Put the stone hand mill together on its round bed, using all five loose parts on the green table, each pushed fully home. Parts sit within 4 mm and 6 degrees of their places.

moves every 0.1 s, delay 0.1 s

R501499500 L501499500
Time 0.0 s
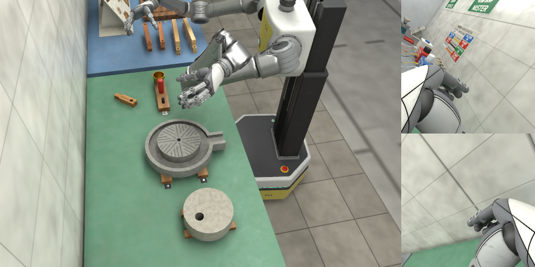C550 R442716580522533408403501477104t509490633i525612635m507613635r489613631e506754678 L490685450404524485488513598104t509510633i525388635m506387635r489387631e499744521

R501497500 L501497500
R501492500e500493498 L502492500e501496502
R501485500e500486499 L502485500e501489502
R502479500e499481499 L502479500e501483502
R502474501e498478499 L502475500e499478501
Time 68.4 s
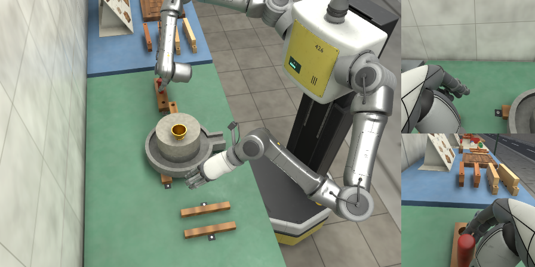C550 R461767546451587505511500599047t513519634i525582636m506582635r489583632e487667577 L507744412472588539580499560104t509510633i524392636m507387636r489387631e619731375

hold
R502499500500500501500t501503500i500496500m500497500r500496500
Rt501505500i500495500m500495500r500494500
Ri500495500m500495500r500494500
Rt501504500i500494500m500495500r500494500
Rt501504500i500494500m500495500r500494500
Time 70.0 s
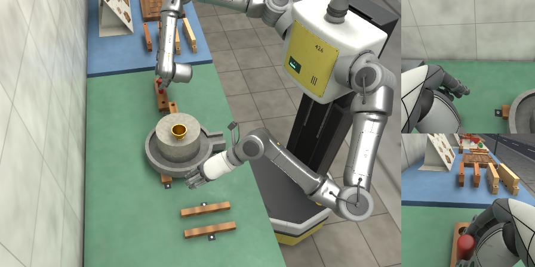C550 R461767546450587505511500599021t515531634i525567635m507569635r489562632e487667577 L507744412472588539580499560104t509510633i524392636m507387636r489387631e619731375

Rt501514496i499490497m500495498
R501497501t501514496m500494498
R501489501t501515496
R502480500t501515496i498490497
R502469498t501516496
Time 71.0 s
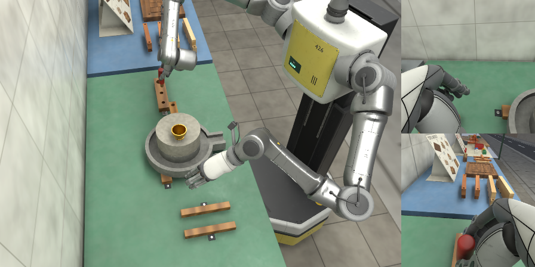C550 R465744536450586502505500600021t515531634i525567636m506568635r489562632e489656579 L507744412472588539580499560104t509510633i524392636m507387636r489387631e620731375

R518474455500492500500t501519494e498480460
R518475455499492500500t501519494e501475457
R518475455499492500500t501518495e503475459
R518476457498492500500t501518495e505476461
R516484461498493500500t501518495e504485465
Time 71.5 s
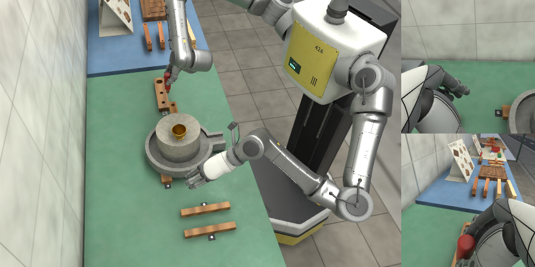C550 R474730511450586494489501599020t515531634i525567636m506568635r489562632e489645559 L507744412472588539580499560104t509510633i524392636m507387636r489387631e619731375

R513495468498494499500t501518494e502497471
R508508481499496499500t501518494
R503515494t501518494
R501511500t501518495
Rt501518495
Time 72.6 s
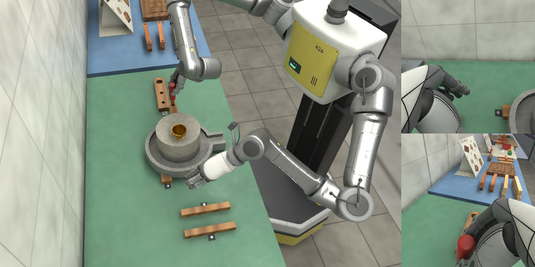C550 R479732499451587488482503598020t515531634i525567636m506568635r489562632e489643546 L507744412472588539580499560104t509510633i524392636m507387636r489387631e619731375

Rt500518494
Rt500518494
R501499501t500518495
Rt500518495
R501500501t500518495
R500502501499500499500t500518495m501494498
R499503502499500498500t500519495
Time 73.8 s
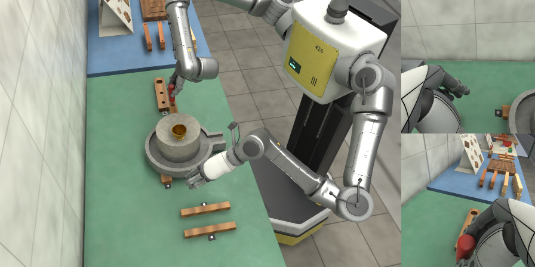C550 R478735500454588487482505598020t515531634i525567636m507568635r489562632e488645547 L507744412472588539580499560104t509510633i524392636m507387636r489387631e619731375

R501504500t500518495
R501504501t500518495
R501504501t500518495
R501505501t500518494
R501505501t500519494
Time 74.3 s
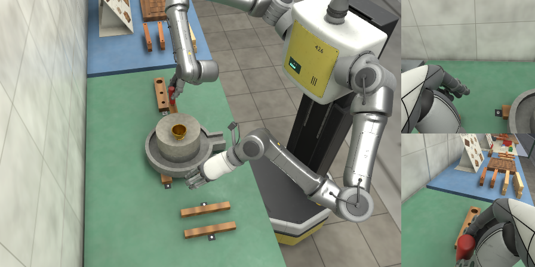C550 R478738500454588487482505598021t515531634i525567636m507568635r489562632e488647546 L507744412472588539580499560104t509510633i524392636m507387636r489387631e619731375

R501504501t500519494
R501504501t500518495
R501505500t500518495
R501504500t500518495
Rt500518494m499494497
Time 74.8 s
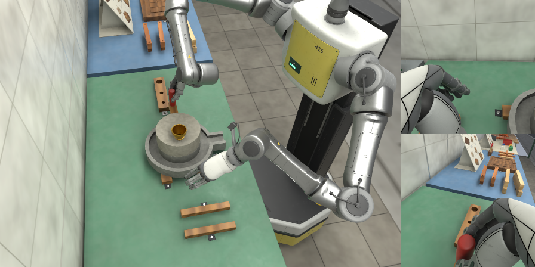C550 R478741500454588487482505598020t515531634i525567636m507568635r489562632e487649545 L507744412472588539580499560104t509510633i524392636m507387636r489387631e619731375

Rt500518494
Rt500518495
Rt500518495
R501500501t500509498i499494498m500497499
R501499501t500500499i500499500m500500501
Rt500499500i500501500m500501500r500501500
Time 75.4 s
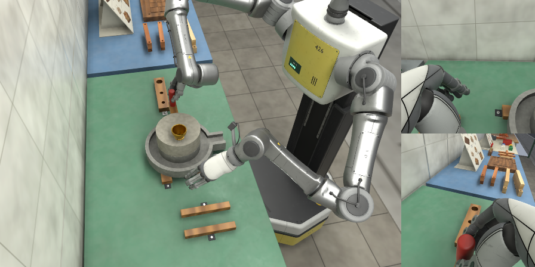C550 R478741500454588487482505598021t515531634i525567636m506568635r489562632e487649545 L507744412472588539580499560104t509510633i524392636m507387636r489387631e619731375

Ri500501500
Ri500501500m500501500r500502500
Rt500499500i500501500m500502500r500502500
Rt499496500i500505500m500505500r500505500
Rt499491500i499511500m500508500r500509500
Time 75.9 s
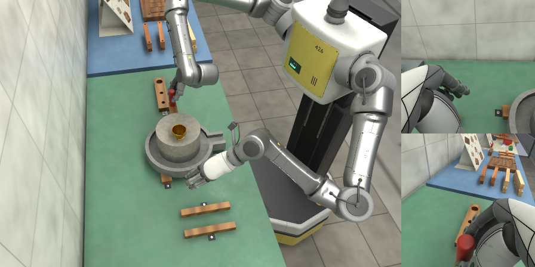C550 R478741500454588487482505598026t515528634i526569636m506571635r489565632e487649545 L507744412472588539580499560104t509510633i524392636m507387636r489387631e619731375

R501493501t499493500m500508500r500509499
R502483501t499497500r500510500
R504472501r500508500
R506462502m500501500
R506456502
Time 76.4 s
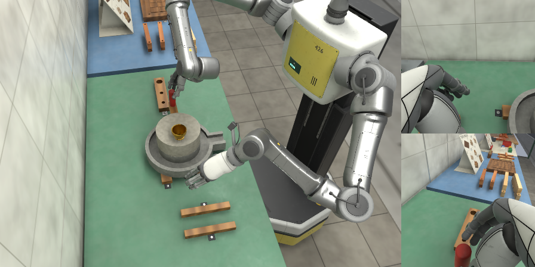C550 R479732500454588487482505598042t514521634i525580636m506579635r489579632e488645547 L507744412472588539580499560104t509510633i524392636m507387636r489387631e619731375

R506454502e514466509
R505458501e516464505
R505466501e512475505
R503478501e506488504
R501491501e502496501
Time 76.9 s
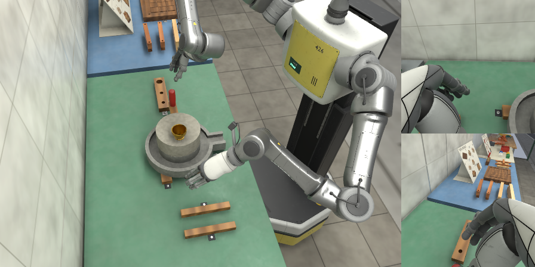C550 R482711500454588487482505598042t514521634i525580636m506580635r489580631e495629553 L507744412471588539580499560104t509510633i524392636m507387636r489387631e619731375

Re500499498
hold
hold
hold
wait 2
R502499501
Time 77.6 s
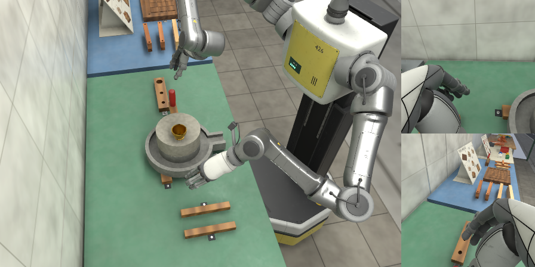C550 R482710500454588487482505598042t514521634i525580636m506580635r489580631e496627553 L507744412472588539580499560104t509510633i524392636m507387636r489387631e619731375

hold
hold
hold
hold
hold
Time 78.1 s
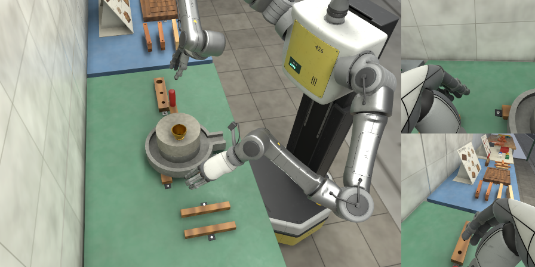C550 R482709500454588487482505598042t514521634i525580636m506580635r489580631e496627553 L507744412472588539580499560104t509510633i524392636m507387636r489387631e619731375

hold
hold
hold
hold
hold
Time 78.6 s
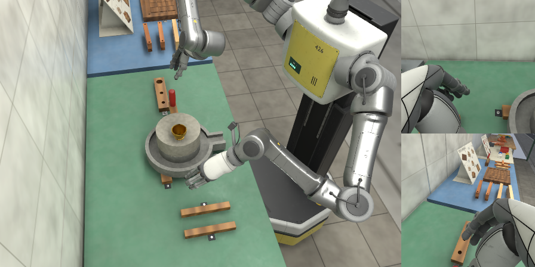C550 R482709500454588487482505598042t514521634i525580636m506580635r489580631e496627553 L507744412472588539580499560104t509510633i524392636m507387636r489387631e619731375

done
